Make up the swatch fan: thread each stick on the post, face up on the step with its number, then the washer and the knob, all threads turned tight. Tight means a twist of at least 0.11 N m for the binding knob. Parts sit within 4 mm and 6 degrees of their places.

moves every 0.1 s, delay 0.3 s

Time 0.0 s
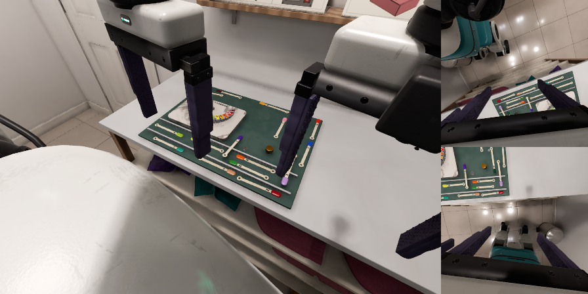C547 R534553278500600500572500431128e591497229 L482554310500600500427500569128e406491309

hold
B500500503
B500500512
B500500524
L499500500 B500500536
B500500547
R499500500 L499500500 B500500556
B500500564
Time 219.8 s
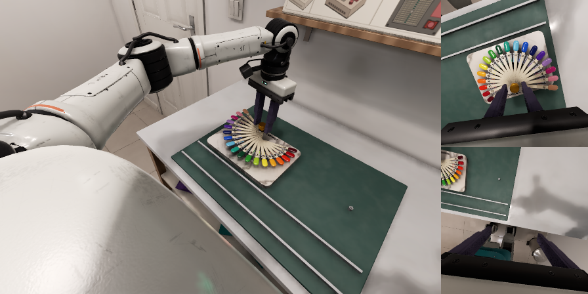C547 R572553250500600500572500431128e613508191 L534604371500600499443500582040e465542344

L491464488
L483462478
L475463468
L469466461e464482500
L468477459e463482498
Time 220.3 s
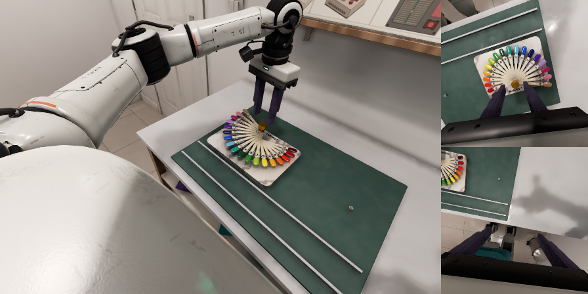C547 R572553250500600500572500431128e613508191 L532590368500600500443500582061e460536345

L470487462
L479495473499500501500
L488499485
L495501493
hold
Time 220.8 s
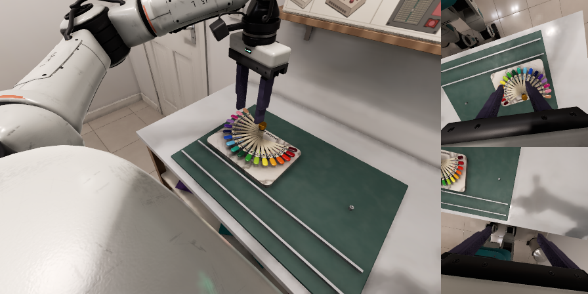C547 R572552250500600500572500431128e613508191 L516576349501600501443500582061e443529344

hold
hold
hold
hold
hold
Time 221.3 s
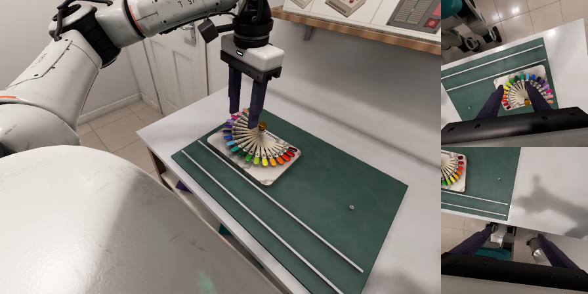C547 R572552250500600500572500431128e613508191 L514576346500600500443500582061e442529344

hold
hold
hold
hold
hold
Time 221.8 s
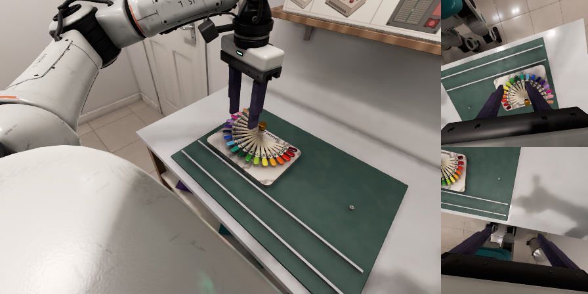C547 R572552250500600500572500431128e613508191 L514576346500600500443500582061e442529344

hold
hold
hold
hold
hold
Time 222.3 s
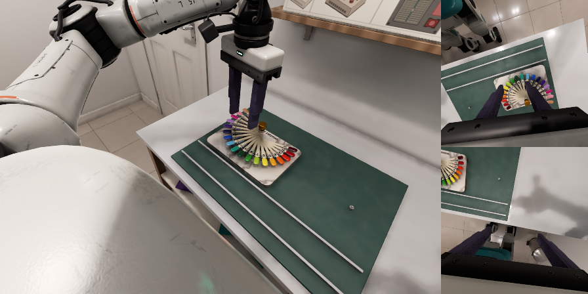C547 R572552250500600500572500431128e613508191 L514576346500600500443500582061e442529344

done
